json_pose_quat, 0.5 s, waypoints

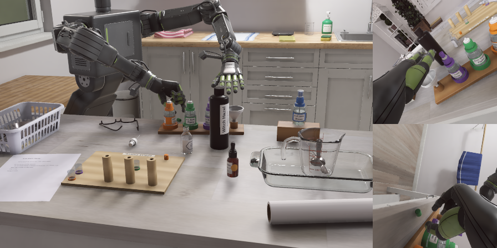R 437 -73 43, 71 -28 -65, 36 93 0, 13, tips 15 27 124, 15 67 125, 7 43 74, -10 40 66, -21 39 59. L 600 -9 92, 16 -27 -95, -46 83 -31, 29, tips 56 -104 74, 27 -143 97, 5 -153 102, -17 -145 97, -40 -122 85. Base. Camera 1344 -1300 512, -55 77 -32, 82 57 -3
{"right": {"position": [0.437, -0.073, 0.043], "rotation": [0.412, 0.167, 0.892, -0.079], "gripper": 0.013, "thumb": [0.015, 0.027, 0.124], "index": [0.015, 0.067, 0.125], "middle": [0.007, 0.043, 0.074], "ring": [-0.010, 0.040, 0.066], "little": [-0.021, 0.039, 0.059]}, "left": {"position": [0.600, -0.009, 0.092], "rotation": [0.042, -0.249, 0.956, -0.151], "gripper": 0.029, "thumb": [0.056, -0.104, 0.074], "index": [0.027, -0.143, 0.097], "middle": [0.005, -0.153, 0.102], "ring": [-0.017, -0.145, 0.097], "little": [-0.040, -0.122, 0.085]}, "base": [0.000, 0.000, 0.000]}

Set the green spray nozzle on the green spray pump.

{"right": {"position": [0.438, -0.073, 0.032], "rotation": [0.412, 0.165, 0.893, -0.078], "gripper": 0.009, "thumb": [0.015, 0.030, 0.124], "index": [0.015, 0.065, 0.125], "middle": [0.007, 0.044, 0.074], "little": [-0.021, 0.039, 0.060]}, "left": {"gripper": 0.030, "thumb": [0.056, -0.103, 0.074], "index": [0.026, -0.143, 0.097], "middle": [0.004, -0.153, 0.102], "ring": [-0.017, -0.144, 0.098]}}
